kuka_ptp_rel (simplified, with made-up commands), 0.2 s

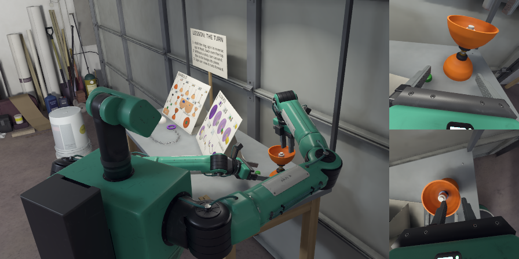R joints 91 27 -77 66 -101 99 69, 759 -219 191, 11 -5 -99, -53 -85 -1, 36. L joints 63 15 -77 85 -158 35 46, 735 -120 62, 69 -61 -39, -66 -75 1, 110. Torso joints 600. Base. Camera -468 -586 871, 76 50 -42, 52 -85 -7

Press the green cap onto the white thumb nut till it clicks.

R: PTP_REL {A1 -0.19, A2 8.40, A3 -0.40, A4 13.12, A5 -3.52, A6 -2.57, A7 0.51}
L: PTP_REL {A1 1.59, A2 -0.93, A3 1.04, A4 0.45, A5 1.01, A6 9.24, A7 3.26}
L: GRIP(69.7)
